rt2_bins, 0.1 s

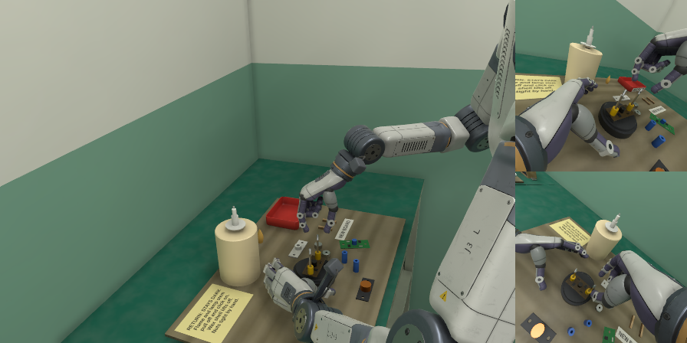R 453 -90 129, -5 20 -98, 96 27 0, 19, tips 15 23 124, 15 71 126, 6 43 74, -10 40 66, -21 39 60. L 456 -2 49, -1 -87 -50, -97 13 -20, 96, tips 15 24 116, 21 -118 116, 5 -119 118, -12 -119 114, -28 -115 94. Base. Camera 181 748 696, 40 -81 -43, -91 -42 -6

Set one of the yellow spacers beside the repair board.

0 128 128 117 128 128 128 228 128 128 128 128 128 128 128 128 128 128 128 128 128 128 128 128 128 128 128 128 128 0 128 128 128 128 128 128 128 128 128 128 128 128 128 128 128 128 128 128
